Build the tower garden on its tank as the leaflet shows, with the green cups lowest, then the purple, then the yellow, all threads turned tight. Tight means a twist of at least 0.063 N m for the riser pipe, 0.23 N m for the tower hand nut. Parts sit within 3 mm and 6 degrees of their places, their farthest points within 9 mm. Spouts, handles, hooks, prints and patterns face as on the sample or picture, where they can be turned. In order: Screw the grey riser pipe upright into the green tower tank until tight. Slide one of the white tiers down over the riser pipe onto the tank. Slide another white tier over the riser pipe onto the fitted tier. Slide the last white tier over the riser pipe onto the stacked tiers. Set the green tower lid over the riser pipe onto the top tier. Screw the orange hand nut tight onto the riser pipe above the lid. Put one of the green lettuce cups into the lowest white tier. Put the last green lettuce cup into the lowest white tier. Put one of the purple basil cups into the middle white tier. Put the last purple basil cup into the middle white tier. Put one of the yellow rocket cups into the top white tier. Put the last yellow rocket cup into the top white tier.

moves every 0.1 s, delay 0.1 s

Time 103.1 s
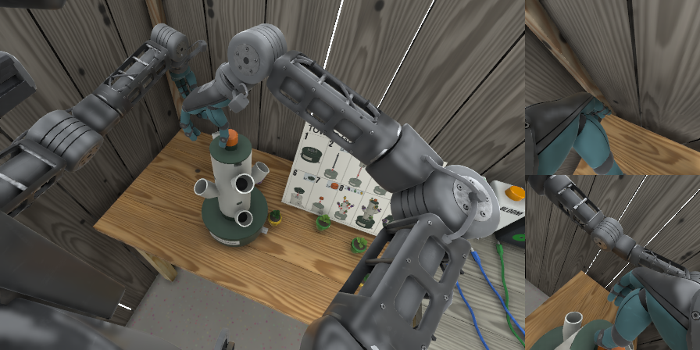C552 R472598352500600500404500528050t522512625i524577625m507577625r490540566e566577297 L446634435531594483546470417096t516517620i521392623m504388623r488388619e401598343

R516500519500486500500
R526501508500485500500t489496500
R527502491500486500500t491489500
R522502477499487500500t496486501
R516501480499492500500t501489500
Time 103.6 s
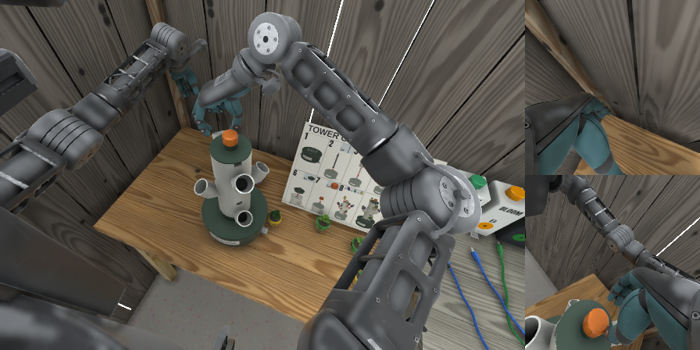C552 R481598355500600501400500503043t508519623i524577625m507577625r490540566e564580300 L446634436531594483546470417096t516517620i521392623m504388623r488388619e401598343

R512500492t505495500
R507500500t504501500
R503500501500500499500t504504501
Rt503505501
hold
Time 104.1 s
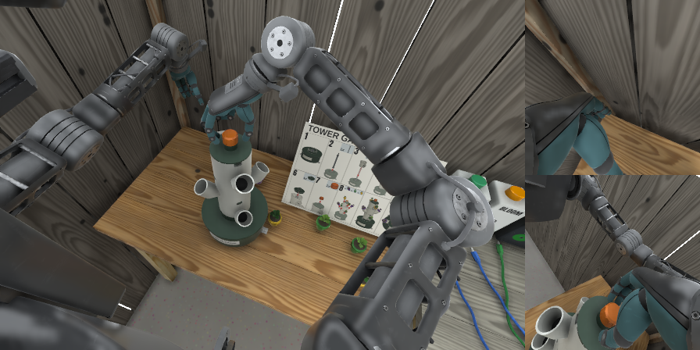C552 R485598351500600500400500498047t515515624i524577625m507577625r490540566e568582296 L446634436531594483546470417096t516517620i521392623m504388623r488388619e401598343

Rt500506500i500495500m500494500
Rt500512500i500489500m500488500
R500501501t500512500i500489500m500488500
R500502500t500511500i500489500m500489500
Rt500506498i499499499m500496498
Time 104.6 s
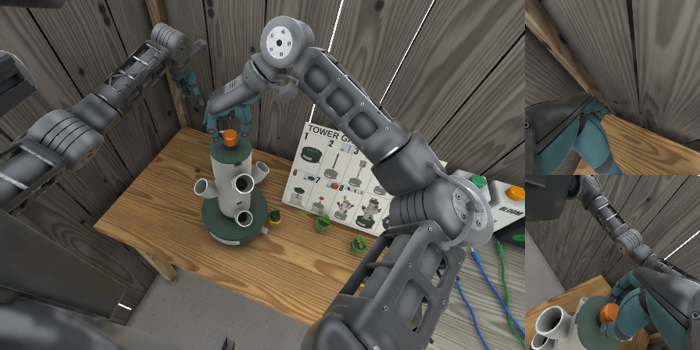C552 R485598351500600500400500498028t515525625i524567625m507568626r490540566e568582296 L446634436531594483546470417096t516517620i521392623m504388623r488388619e401598343

Rt502521493i498494498m499490495r500500497
R500502500500501500500t504535485i497487495m499483491
R500501500500507500500t504537483i498484494m499481491r500500497e505497495
R499500501500514500500t504538483i498481494m499478491r500500497
R499500501500517500500i498482494r500500497
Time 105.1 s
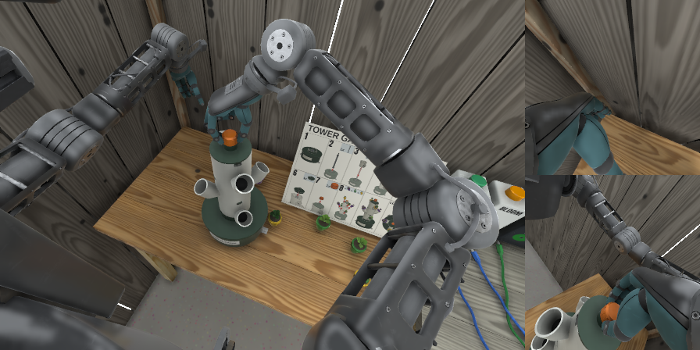C552 R485598351500600500400500505025t514527624i524566624m507568625r490540563e569581295 L446634436531594483546470417096t516517620i521392623m504388623r488388619e401598343

R500500501500518500500r500500497
R500500501500519500500t507538483r500501497
R500500501500519500500e508494490
R500500502500518500500t510538483i497485495m498478490r500501497
R500500502500517500500
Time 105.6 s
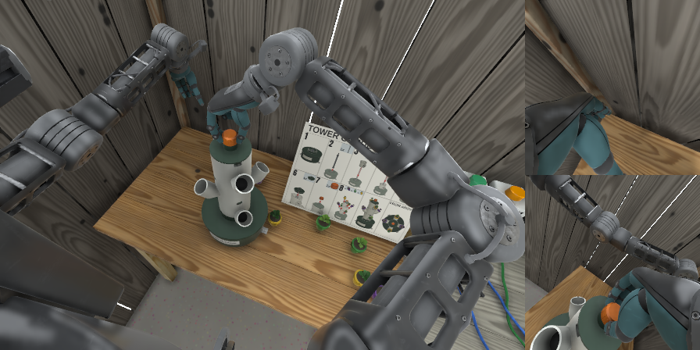C552 R485598351500600500407500538024t510527624i525564624m507568625r490541558e573579290 L446634436531594483546470417096t516517620i521392623m504388623r488388619e401598343

R500500502501514500500t512538483r500501498
R501500502501510500500
R501500502500507500500
R500500502500507500500t513538483i496484494r500501500
R500500502500507500500
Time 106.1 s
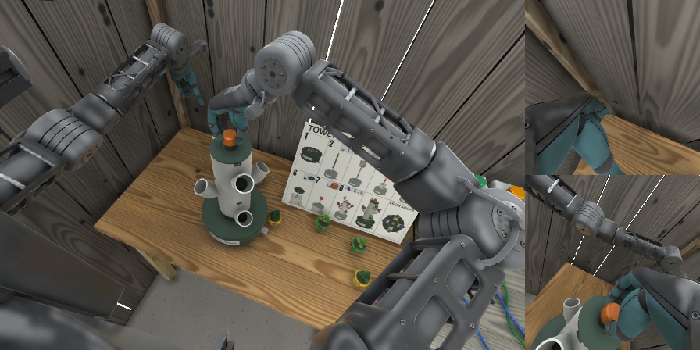C552 R485598351500600500416500555024t510527624i525564625m506568625r490542556e574577288 L446634436531594483546470417096t516517620i521391623m504388623r488388619e401598343

R501500502500507500500t514538482
R501500503500507500500
R501500502501507500500t515539482e501494497
R501500502501507500500
R500500501499499500500
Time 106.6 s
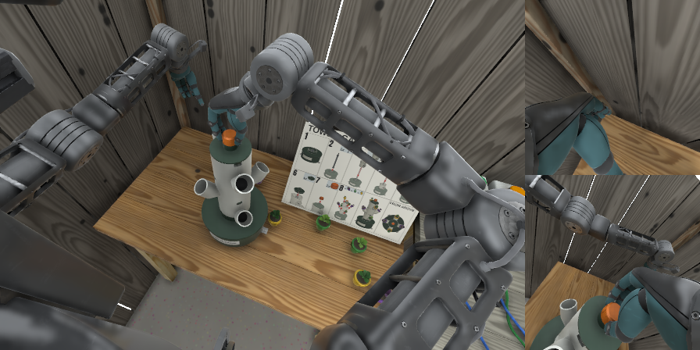C552 R485598351499600500423499564024t510527624i524564625m506568625r490543556e575575287 L446635435531594483546470417096t516517620i521391623m504388623r488388619e401599343

R500500501499496500500
Rt515539482
R500500500
hold
Rt510527491i498489497m500486495 L500500500
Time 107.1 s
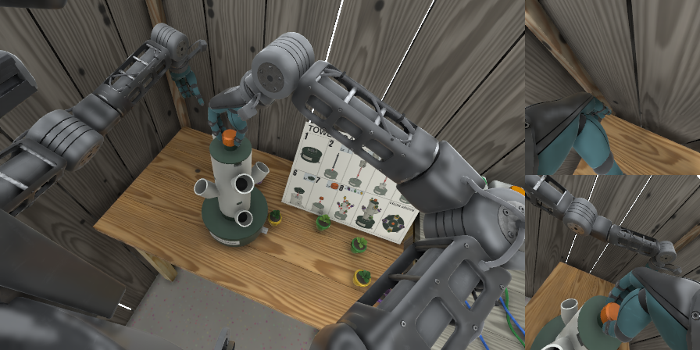C552 R485598351499600499421500561024t513527624i524565625m506567625r490543556e575576287 L446634436531594483546470417096t516517620i521391623m504388623r488388619e401598343

R500499500t502507499i499497499m500496499
Rt499499500i500501500m500502500
Rt499497500i500503500m500503500
Rt500493500i500506500m500506500r500500501
Rt501481499i500521500m500519499r500498505
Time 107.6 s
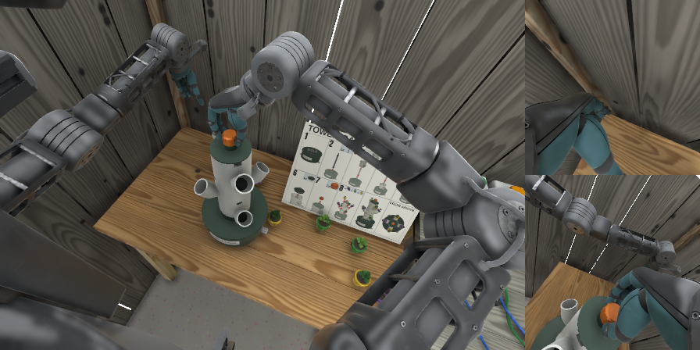C552 R485598351499600499421500561030t513524624i524568625m506570626r490543556e575576287 L446634436531594483546470417096t516517620i521391623m504388623r488388619e401598343

R500495500t502478499i499523500m500521499r500499505
R501479500t502485500i499516500m500514500r500499505
R506469502r500499505
R521477506499501501500
R536493508499501503500t500501500r500499503
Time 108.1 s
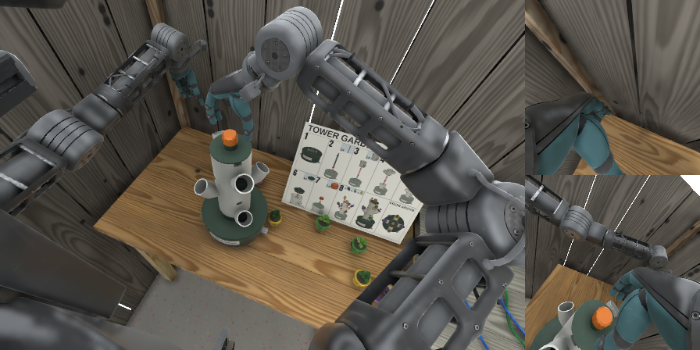C552 R487589352499600499421500561073t515502624i524590625m506591626r490541564e574573288 L446634436531594483546470417096t516517620i521391623m504388623r488388619e401598343

R543514507498501503500t500501500
R544529506498501503500
R542537505498501502500m501500500
R541539504498501502500 L500500500
R539540503498501502500e511512475
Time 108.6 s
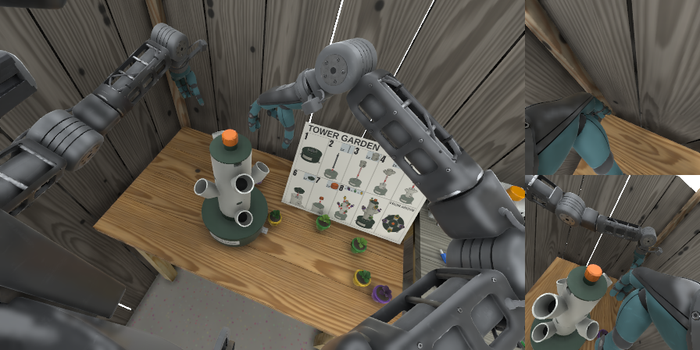C552 R510601355494600496423498563072t515503624i523590625m506591626r490540566e582581276 L446634436531594483546470417096t516517620i521391623m504388623r488388619e401598343

R538540502498500502500
R537541501498500502500
R537543501498500502500
R536543499498500502500
R535543498498500502500
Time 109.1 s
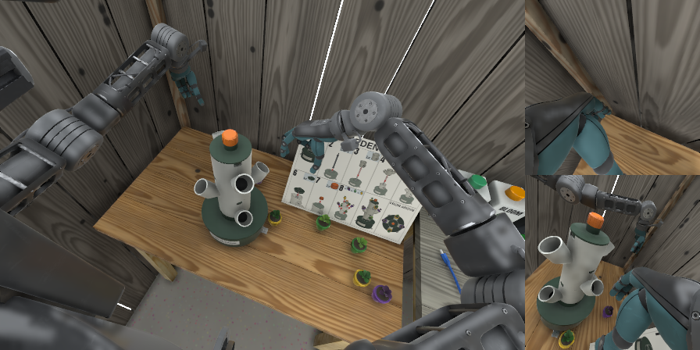C552 R530624356490599492423497564072t515503624i523590625m507591626r490540566e586588265 L446634436531594483546470417096t516517620i521391623m504388623r488388619e401598343

R534544497498500501500
R533545497498499501500
R531546496498499501500e500507496
R529546494497499501500
R528547493497499501500 Li500497498
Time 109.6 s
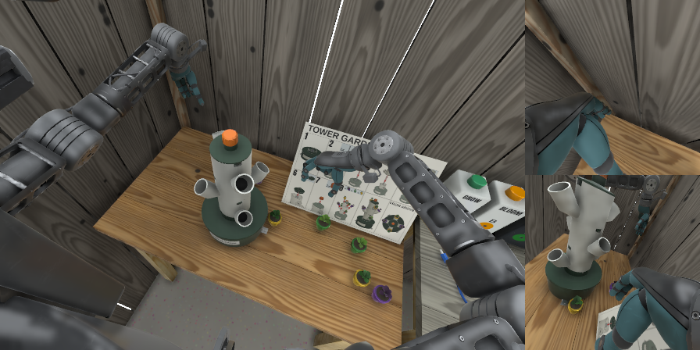C552 R548648354487598488422498563072t515503624i523590625m507591626r490540566e587593259 L446634436531594483546470417096t516517620i521391623m504388623r488388619e401598343

R526549493497499501500
R523550492497499501500
R518549491498499500500
R510543491498499500500
R504532493498499500500
